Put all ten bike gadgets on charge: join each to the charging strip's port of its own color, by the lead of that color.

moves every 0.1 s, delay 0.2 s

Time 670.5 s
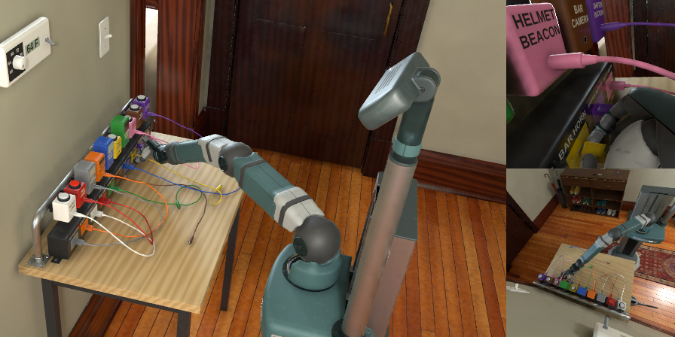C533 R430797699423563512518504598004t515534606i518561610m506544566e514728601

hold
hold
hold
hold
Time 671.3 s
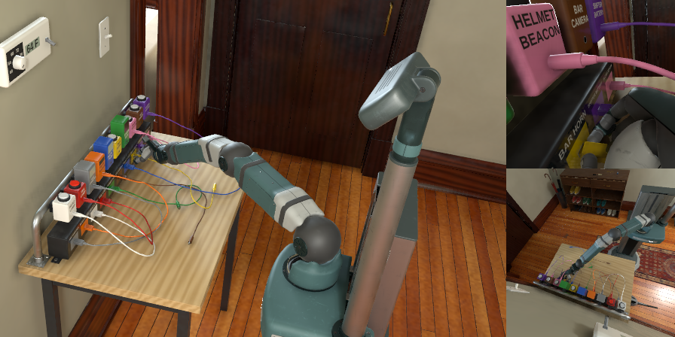C533 R430797699423563512518504598004t515534606i518561610m506545564e514728601

R494501499500499500500
R494501499
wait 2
Rt503514493i503484491m500500499
Rt500501499i500498499m500499500
Rt500498500i500502500m500500501
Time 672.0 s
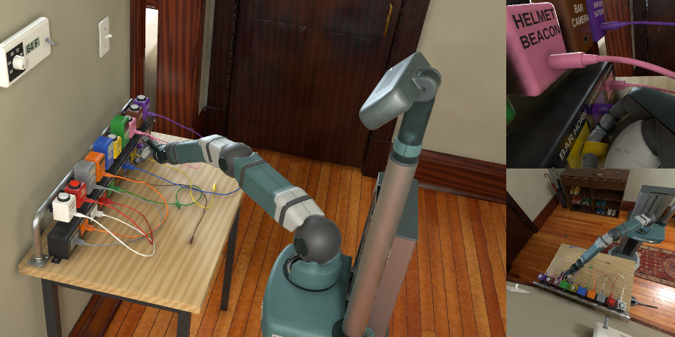C533 R430797699423563511518505598004t515535605i518562610m506545564e514728601

Rt500495501i499504500m500500501
Rt501493500i500506499m500500502
R495502499t502495501m500498507
R496503500t502498501i500504499m500498507
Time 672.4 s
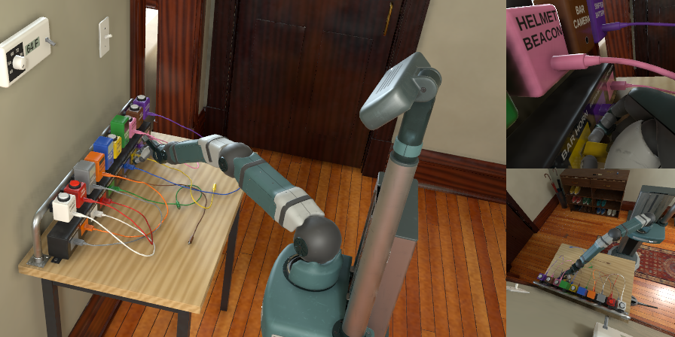C533 R429797699423562511518504598009t514531606i517564609m506546563e514728601

Rt502500501i500502499m500497509
R497505500500500500500m500499509
R499506500i500499500m500500509
R500507500m500502507
